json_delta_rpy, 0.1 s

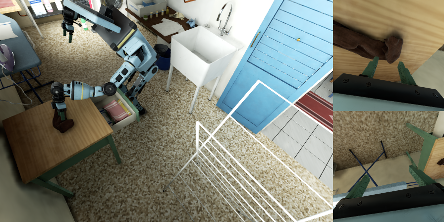R 406 -316 962, 41 0 -91, 0 100 0, 110. L 731 298 801, 33 22 -92, -5 98 21, 55. Base. Camera 640 1185 1806, -43 -40 -81, -77 63 10

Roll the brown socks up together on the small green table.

{"left": {"position": {"x": -0.3, "y": 3.6, "z": -0.3}, "rotation": {"roll": -2.9, "pitch": -0.2, "yaw": 0.4}, "grip": 0.51}}
